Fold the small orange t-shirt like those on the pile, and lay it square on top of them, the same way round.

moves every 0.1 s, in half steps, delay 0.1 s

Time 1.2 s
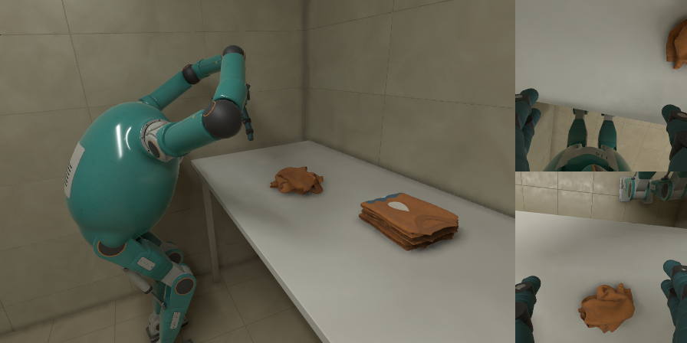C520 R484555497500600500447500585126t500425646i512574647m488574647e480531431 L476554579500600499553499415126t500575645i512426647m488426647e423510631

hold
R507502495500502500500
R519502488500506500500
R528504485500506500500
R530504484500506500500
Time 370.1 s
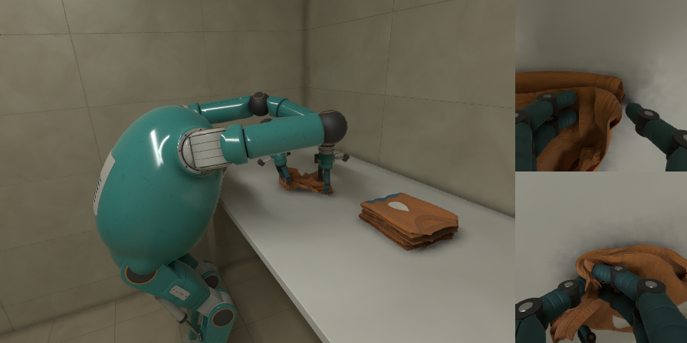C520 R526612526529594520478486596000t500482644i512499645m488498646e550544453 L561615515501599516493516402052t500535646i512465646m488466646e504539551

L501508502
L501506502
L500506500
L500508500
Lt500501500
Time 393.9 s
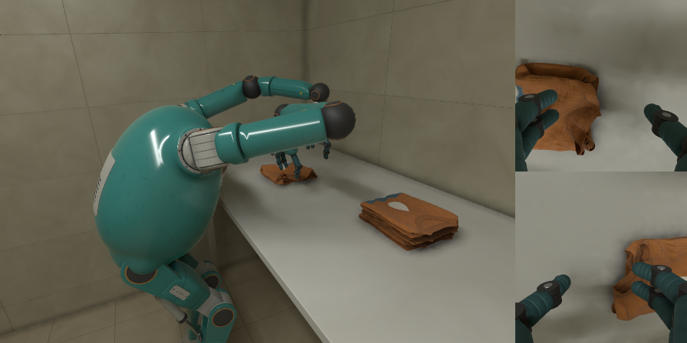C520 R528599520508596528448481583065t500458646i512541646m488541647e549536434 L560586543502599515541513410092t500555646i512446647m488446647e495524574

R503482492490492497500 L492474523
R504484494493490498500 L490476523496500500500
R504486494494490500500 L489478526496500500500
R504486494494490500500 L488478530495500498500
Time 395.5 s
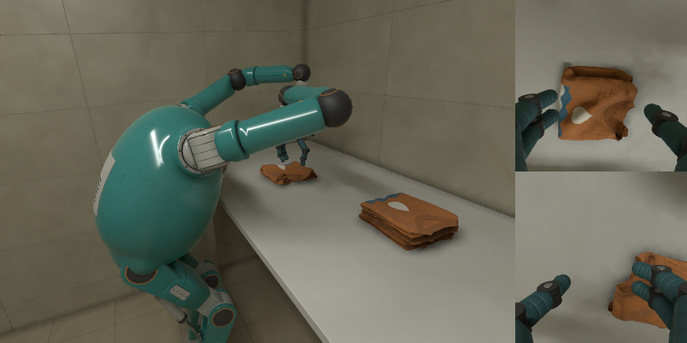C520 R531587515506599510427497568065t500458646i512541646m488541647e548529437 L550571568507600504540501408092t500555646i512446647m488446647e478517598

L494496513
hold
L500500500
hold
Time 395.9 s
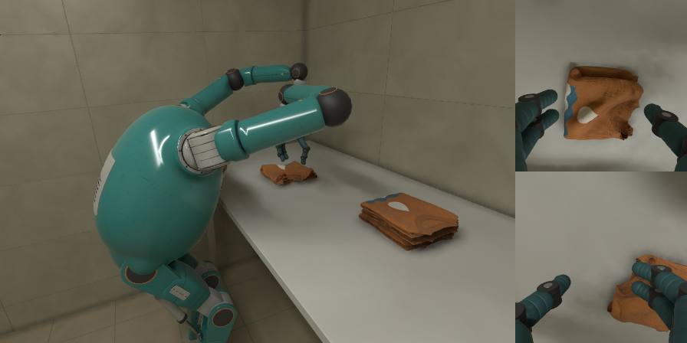C520 R532586514506600508425499566065t500458646i512541646m488541647e548528438 L549570571508600504540500408092t500555646i512446647m488446647e476517600

R499500503t500504500i500496500m500496500 L500502500t500494500i500503500m500504500
R497500508502504499500t500512500i500488500m500488500 L503508492t500486500i500511500m500512500
R494502513502508499500t500512500i500488500m500488500 L506514483501500502500i500511500m500512500
R491504516504510499500t500504500i500497500m500497500 L508520476503500503500t500492500i500511500m500512500
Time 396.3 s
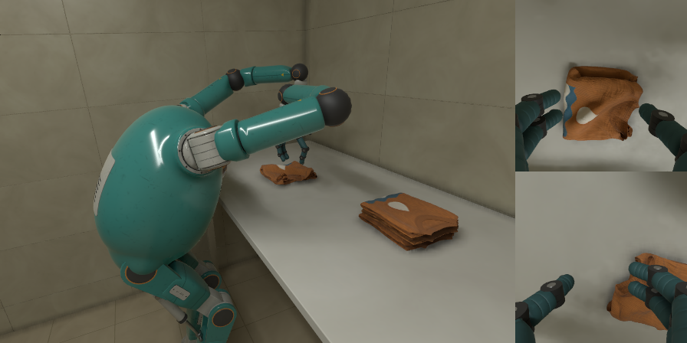C520 R531586516506599509426499568052t500465646i512534647m488534647e548528438 L549571570507600504540501408077t500547646i512452647m488453647e477518600

R491504521504510499500t500508498i500494499m500494499 L509524473503500503500t500497500i500512500m500512500
R490506523503512497500t500504500i500497500m500496500e497490525 L507528469503500503500t500498500i500512500m500512500
R489508526503514497500t500508498i500494499m500494499 L507530469503500503500t500496500i500511500m500506500
R486508529506514498500t500515496i500488498m500488498 L507532469503500503500t500489500i500505500m500505500e522502474
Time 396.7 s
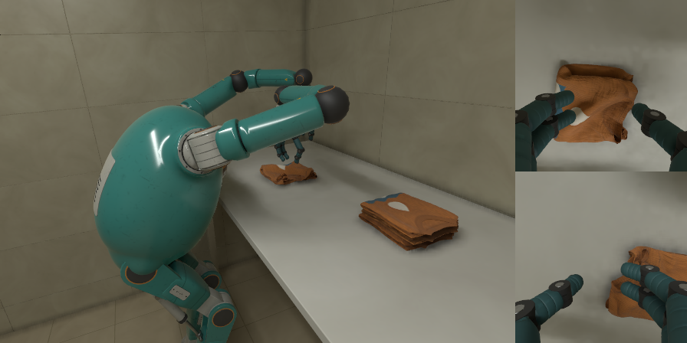C520 R529588520509599510433498574038t500473645i512528646m488528646e548528443 L551576564505600507540504408058t500541646i512465647m488467647e481519596

R486510529506514498500t500502500i500499500m500498500 L507534469503500503500t500499500i500501500m500501500e523508476
R485512532505516496500t500495502m500502501 L507536467504500505500t500493499i500506499m500508499e523514476
R485514534506516498500 L505538468504500505500t500496500i500502500m500502500e521514477
R485516534506516498500i500502501 L504538471503500503500t500493499i500505499m500504499
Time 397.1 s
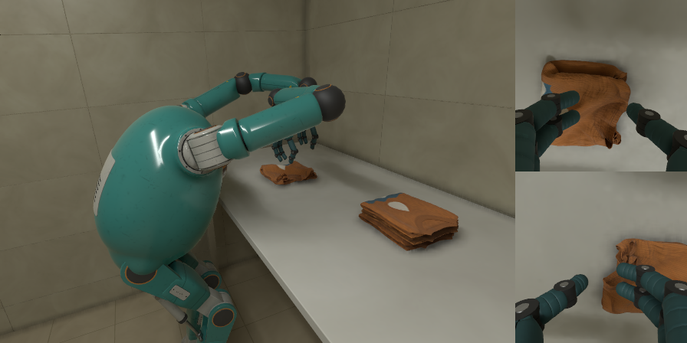C520 R526590527512598513441497581032t500476645i512525646m488525646e547527450 L552584557501600509540508409047t500535645i512471647m488471646e486521590

R485516532506516498500 L502538471503500503500t500485497i500511498m500510498
R485518532504514500500 L501540474t500499500i500499500m500499500
R486520531504514500500 L501538476503500501500t500502501
R488520529504512500500 L500536478503500501500i500494501
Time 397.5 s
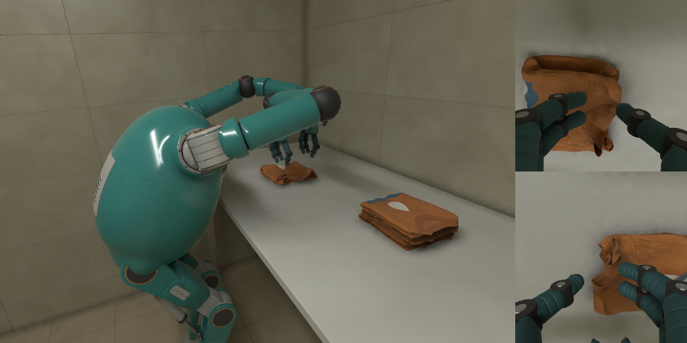C520 R523594534514598514451494587036t500473646i512526647m488526647e546529458 L552593551499599512540511409033t500526644i512475646m488475646e490525586

R489520528504512500500 L499532481503500501500
R490518523504510500500 L499528486503500501500
R490516519504508499500 L497524488
R494508511502504499500 L499514492501500502500
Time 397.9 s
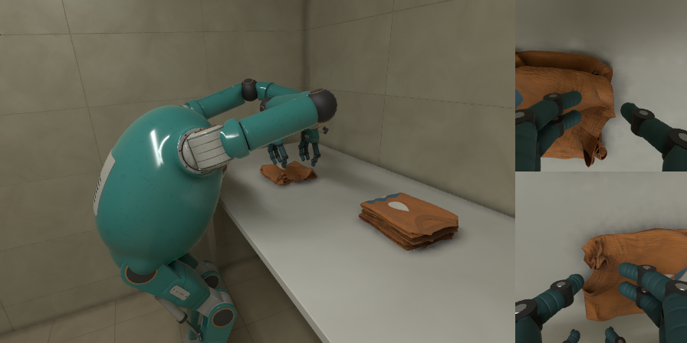C520 R520598540516597516458492591036t500473646i512526647m488526647e545531464 L552599547498599514540513409041t500530646i512471646m488471646e493528583

hold
R500500500 L500500500
hold
Lt500504500i500496500m500496500
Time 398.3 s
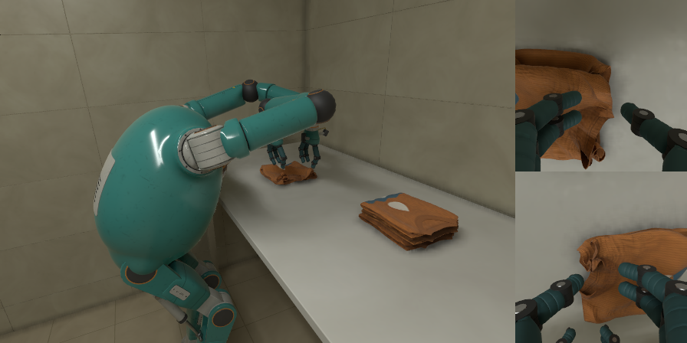C520 R520599541516597516460491591036t500473646i512526647m488526647e545532466 L552601546498599514540514409041t500530646i512471646m488471646e494529582

R500506500 L500502500503500501500t500506500i500494500m500494500
R499510498501500502500 L500506500505500502500
R499514498 L502508499506500504500
R499516498499500503500 L500510500508500503500
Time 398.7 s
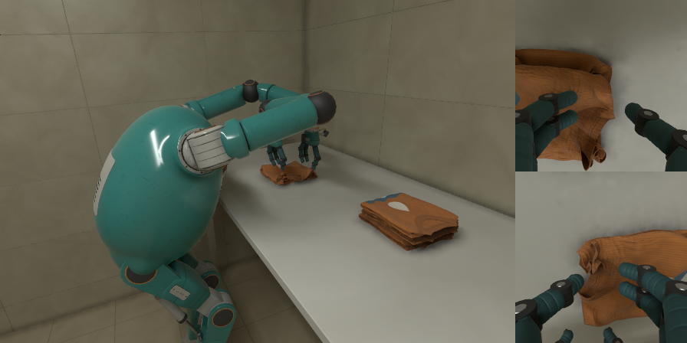C520 R520600541515597517460491591036t500473646i512526647m488526647e545533466 L552601547496599516539516410051t500535646i512466646m488466646e494529581

R499520498500500504500 L500514500509500505500
R499522498 L501514502510498505500
R499522498501500502500 L501514502511498506500
R498522501501500502500 L501514502511500506500
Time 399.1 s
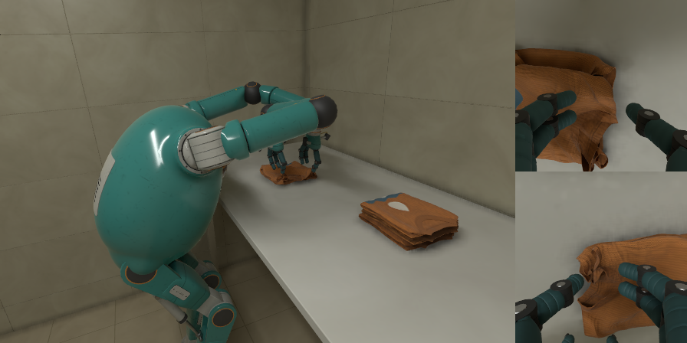C520 R519605540513598517460490591036t500473646i512526647m488526647e546536465 L552604547493597523539524411053t500535646i512466646m488466646e497531577

R500522500 L500516504509500505500
R500522500 L498516507509500505500
R498520501 L497516510509500505500
R498518501 L495516510509500505500
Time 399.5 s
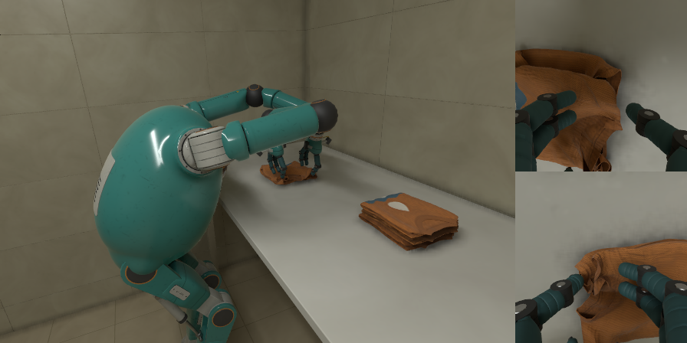C520 R519609540512598517460489591036t500473646i512526647m488526647e547539465 L552608548488595530538532413053t500535646i512466646m488466646e499533573

R500516500 L495514510508500503500
R500514500e499498503 L497510510506500504500
Re499498503 L498506507
hold
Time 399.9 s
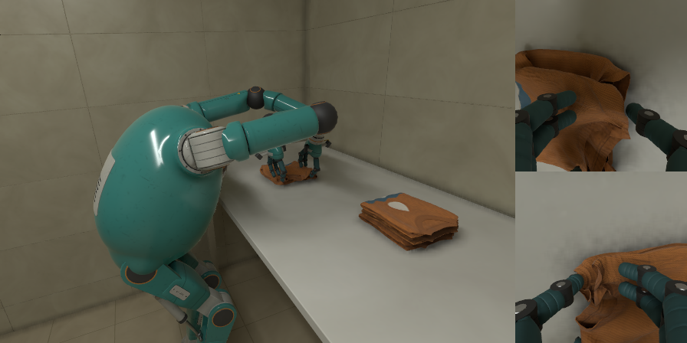C520 R519612540512598517460489591036t500473646i512526647m488526647e547540466 L551610550485593534537537415053t500535646i512466646m488466646e500535571

hold
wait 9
Rt500503500i500497500m500497500 Lt500497500i500502500m500502500
Rt500506500i500495500m500495500 Lt500495500i500505500m500504500
Ri500495500m500495500 Lt500495500m500504500
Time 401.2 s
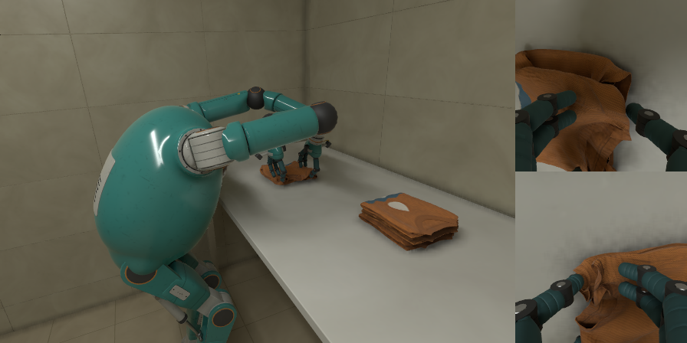C520 R519612540512598517460489591036t500473646i512526647m488526647e547540466 L551610551485593534537537415052t500535646i512466646m488466646e500536571

Rt500506500i500495500m500495500 Lt500495500i500505500m500504500
Rt500506500i500495500m500495500 Lt500495500i500505500m500504500
Rt500506500i500495500m500495500 Lt500495500i500505500m500504500
Rt500506500i500495500m500495500 Lt500495500i500505500m500504500
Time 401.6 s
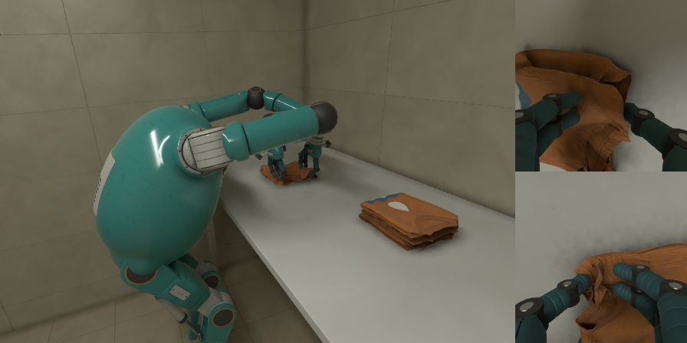C520 R519612540512598517460489591022t500481646i512520647m488520647e547540466 L551610551485593534537537415041t500529646i512472647m488470646e500536571

Rt500506500i500495500m500495500 Lt500495500i500505500m500504500
Rt500506500i500495500m500495500 Lt500495500i500505500m500504500
Rt500506500i500495500m500495500 Lt500495500i500505500m500504500
Rt500506500i500495500m500494500 Lt500495500i500505500m500504500
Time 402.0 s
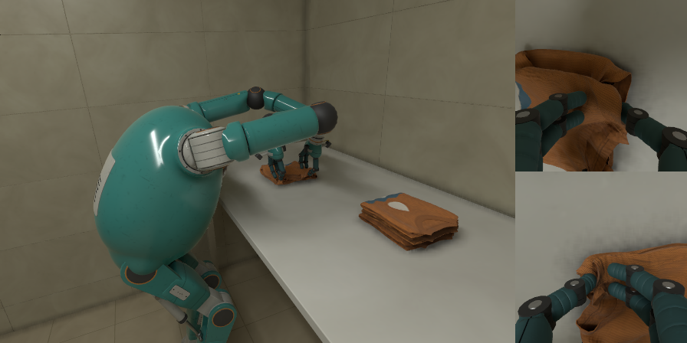C520 R519612540512598517460489591009t500488646i512514647m488514647e547540466 L551610551485593534537537415030t500523646i512477646m488475646e500536571

Rt500506500i500495500m500494500 Lt500495500i500505500m500504500
Rt500506500i500495500m500494500 Lt500495500i500505500m500504500
Rt500506500i500494500m500494500 Lt500495500i500505500m500504500
Rt500505499i500494500m500493499 Lt500495500i500505500m500504500
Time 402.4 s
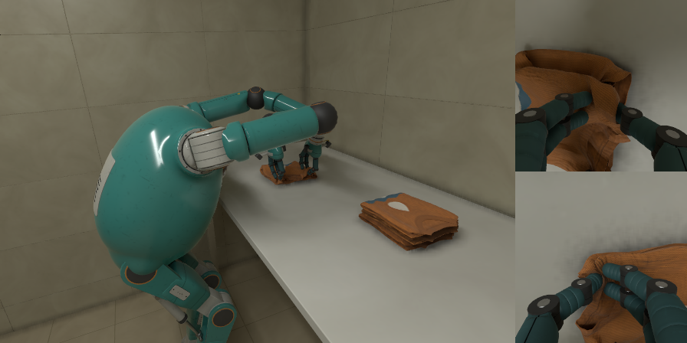C520 R519612540512598517460489591000t500494646i512509647m488509648e547540466 L551610551485593534537537415019t500517646i512483647m488480646e500536571

Rt500503498i500493499m500491498 Lt500495500i500505500m500504500
Rt500506497i500495498m500494497 Lt500495500i500505500m500504500
Rt500517492i500489494m500487494 Lt500495500i500505500m500504501
Rt500526486i500483491m500481490 Lt500495500i500505500m500504501
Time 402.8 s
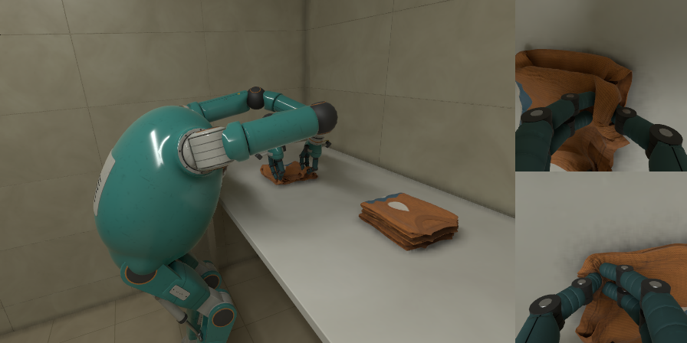C520 R519612540512598517460489591000t500493647i512506648m488507648e547540466 L551610551485593534537537415008t500511646i512488647m488484646e500536571

Rt500529482i500479488m500477487 Lt500495500i500505500m500505500
Lt500494500i500506500m500506500
Lt500494499i500507499m500506499
Rm500477488 Lt500497499i500508499m500506500
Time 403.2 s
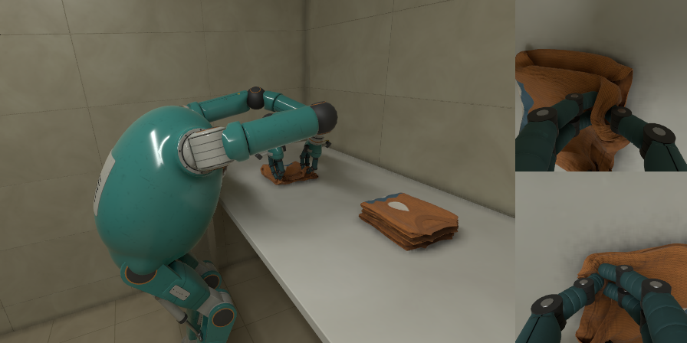C520 R519612540512598517460489591000t500495646i512505647m488508648e547540466 L551610551485593534537537415001t500508647i512491648m488488647e500536571

Li500504498m500507499
Lm500507499
Lm500508499
Lm500508499
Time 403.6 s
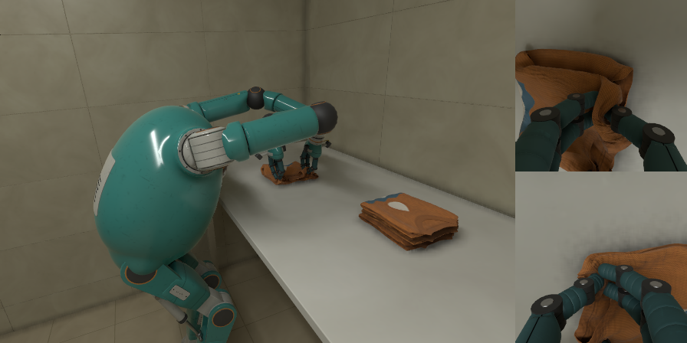C520 R519612540512598517460489591000t500495646i512505647m488508648e547540466 L551610551485593534537537415000t500509647i512492648m488492648e500536571

Lt500488495i500511496m500508496
Lt500478489i500518492m500515492
Lt500470482i500524488m500521487
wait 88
R502494499 L500494500499500498500
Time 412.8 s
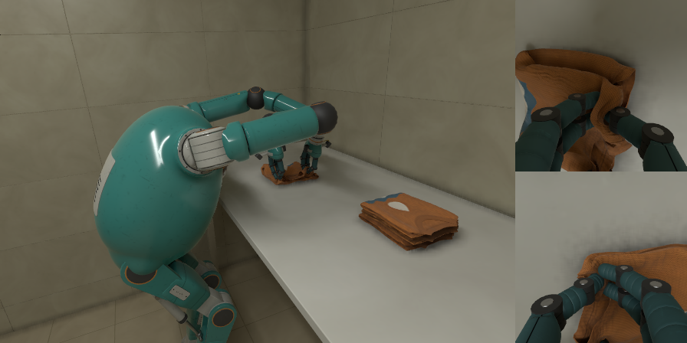C520 R519612540512598517460489591000t500495646i512505647m488508648e547540466 L551610551485593534537537415000t500507646i512494647m488494647e500536571

R501488497 L502488499497500497500
R500484496 L502484499495500498500
R502480495 L501484497494500496500
R502478495 L503482497494500496500
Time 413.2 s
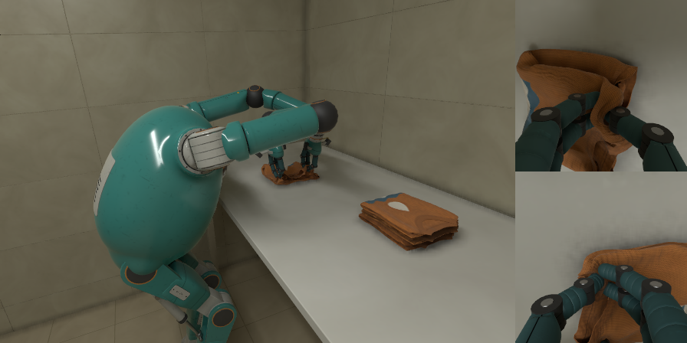C520 R519610540512598517460489591000t500495646i512505647m488508648e547539465 L551608550487594532538534414000t500507646i512494647m488494647e499534573

R502478495 L503478497494500496500
R502478493 L501478497494500496500
R502476493 L502480499494500496500
R502478495 L502482499494500496500
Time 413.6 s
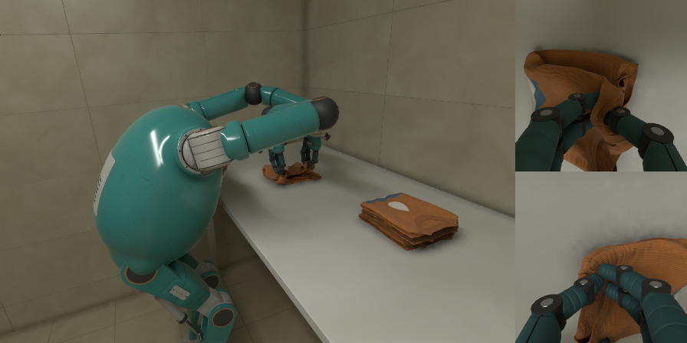C520 R520605538512598517460489591000t500495646i512505647m488508648e547536463 L551603550490596528539529413000t500507646i512494647m488494647e497531575

R502480495499498498500 L504482499494500496500
R502482495 L502484499496500495500
R501486497500500500500 L502486499497500497500e496486501
R502492499
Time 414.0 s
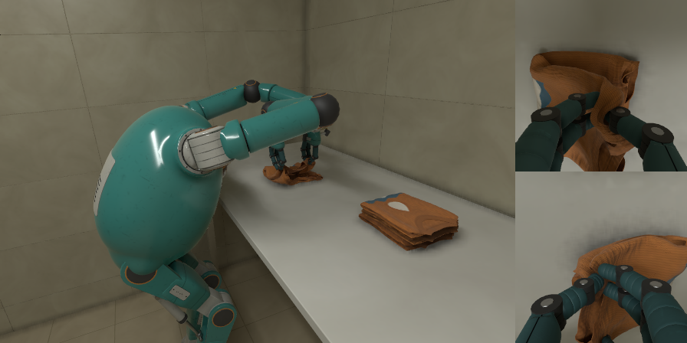C520 R520601537513598517459490591000t500495646i512505647m488508648e547534462 L552600550493597524539525412000t500507646i512494647m488494647e496529578

hold
hold
hold
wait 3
R502502495502500499500 L502502495
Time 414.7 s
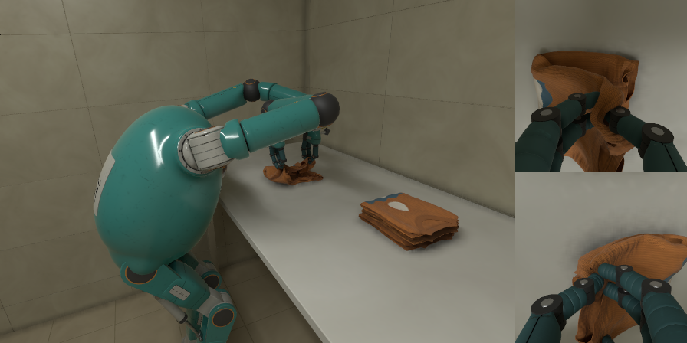C520 R521600537513598517459490591000t500495646i512505647m488508648e547533461 L552599549493597524539524411000t500507646i512494647m488494647e496528577

R504504488 L505502490502502499500
R507504484503500501500 L507504484
R506504483504500500500 L507504484501500497500
R508504482 L508504482501500497500
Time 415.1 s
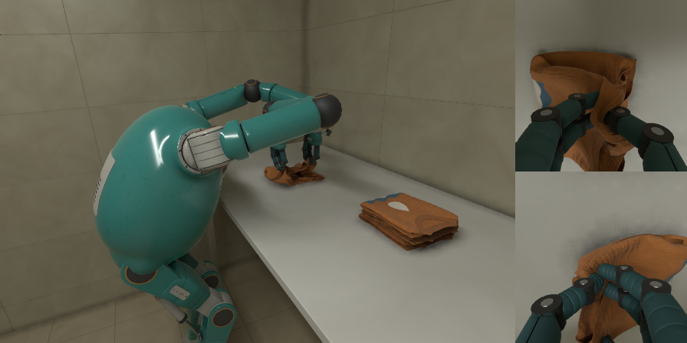C520 R522601535512597519459488591000t500495646i512505647m488508648e547534459 L553600547494597524539525411000t500507646i512494647m488494647e496528575

R507504480504500500500 L507504480
R511504479504500500500e505498468 L509504479504500499500
R510506477504500500500 L510506477
R510506477504500500500 L510504477
